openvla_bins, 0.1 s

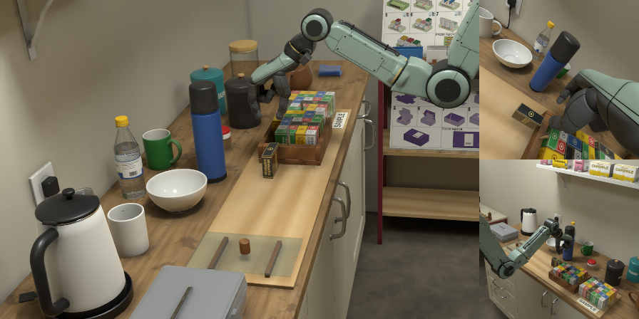R 76 -122 1697, 5 90 43, -96 -7 26, 20, tips 19 29 149, 20 84 151, 8 53 90, -13 49 80. Camera 776, -9 -90 -42

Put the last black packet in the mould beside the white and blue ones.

128 137 124 128 129 128 45 128 128 128 128 128 128 128 128 128 128 128 128
